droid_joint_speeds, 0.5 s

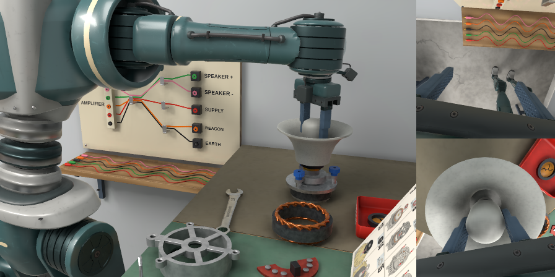R joints 82 74 -87 94 -92 86 52, 442 -439 169, 0 0 -100, -53 -85 0, 57. L joints 72 -23 59 101 103 116 110, 442 372 251, 0 0 -100, 0 -100 0, 110. Torso joints 498. Base. Camera -543 -737 481, 81 49 -31, 51 -86 -2

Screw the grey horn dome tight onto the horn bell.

[-0.02, 0.00, 0.02, 0.01, -0.01, -0.01, 2.26, 0.52, 0.00, 0.00, 0.00, 0.00, 0.00, 0.00, 0.00, 0.00, 0.002, 0.000, 0.000, 0.000]
